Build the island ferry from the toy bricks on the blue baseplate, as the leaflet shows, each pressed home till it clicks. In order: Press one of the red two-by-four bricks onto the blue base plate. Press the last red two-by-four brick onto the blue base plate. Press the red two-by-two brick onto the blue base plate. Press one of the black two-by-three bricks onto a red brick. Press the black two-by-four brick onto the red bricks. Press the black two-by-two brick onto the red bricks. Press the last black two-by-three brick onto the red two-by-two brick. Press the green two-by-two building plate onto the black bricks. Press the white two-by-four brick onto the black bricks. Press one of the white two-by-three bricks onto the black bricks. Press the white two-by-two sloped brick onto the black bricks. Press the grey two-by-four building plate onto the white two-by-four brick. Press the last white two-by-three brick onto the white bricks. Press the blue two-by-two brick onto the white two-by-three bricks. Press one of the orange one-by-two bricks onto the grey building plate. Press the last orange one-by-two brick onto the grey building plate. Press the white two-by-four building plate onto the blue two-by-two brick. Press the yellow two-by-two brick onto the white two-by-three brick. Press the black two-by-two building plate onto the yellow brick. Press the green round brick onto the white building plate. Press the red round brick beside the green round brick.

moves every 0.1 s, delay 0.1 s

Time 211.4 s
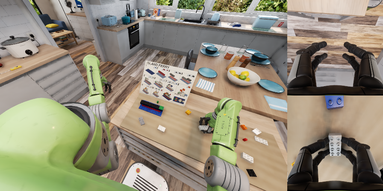C548 R608663317500600500501500400025t519480646i518521646m482520646r482480646e571610250 L428635373500600500458500409043t518530646i518471646m482470646r482530647e450596303

R493486502500501500500
R487480505500502500500
R479472510500503500500
R471468513500504500500
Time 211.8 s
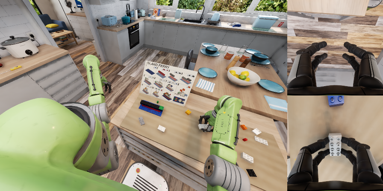C548 R606658318500600500499500400025t519480646i518521646m482520646r482480646e570608251 L428635373500600500458500409043t518530646i518471646m482470646r482530647e450596303

R463468517500505500500
R457471520500506500500
R453475523500507500500
R450482523500508500500
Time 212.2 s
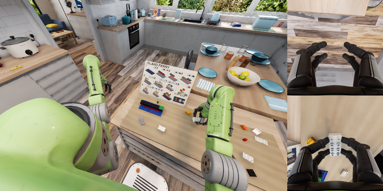C548 R591646326500600500493500400025t519480646i518521646m482520646r482480646e565602255 L428635373500600500458500409043t518530646i518471646m482470646r482530647e450596303

R450490523500508501500
R450495523500507501500
R451498524500507501500
R450499524501507500500
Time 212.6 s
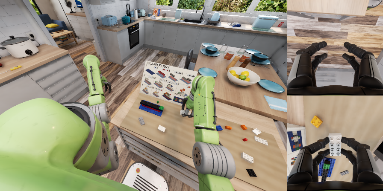C548 R571641336500600499482499402025t519480646i518521646m482520646r482480646e559599263 L428635372500600500458500409043t518530646i518471646m482470646r482530647e451596303

R450500523501507500500
R449500523501507501500
R450502523501507501500
R452505523501507501500
